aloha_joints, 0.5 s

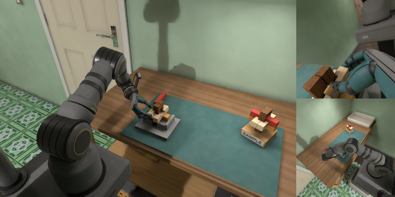R joints -8 64 18 76 131 -112 59, 430 -19 917, 14 -91 -39, -99 -14 -2, 33, tips 13 17 104, 17 62 105, 3 62 106. Torso joints 574. Base. Camera -135 -377 1462, 68 44 -58, 52 -85 -4
[-0.146, 1.112, 0.322, 1.325, 2.285, -1.946, 1.021, 0.40, 0.013, 0.017, 0.104, 0.017, 0.062, 0.105, 0.003, 0.062, 0.106, 0.574, 0.000, 0.000, 0.000]

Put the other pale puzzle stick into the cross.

[-0.058, 1.027, 0.386, 1.410, 2.328, -1.817, 0.946, 0.22, 0.015, 0.040, 0.097, 0.017, 0.048, 0.102, 0.004, 0.053, 0.103, 0.574, 0.000, 0.000, 0.000]
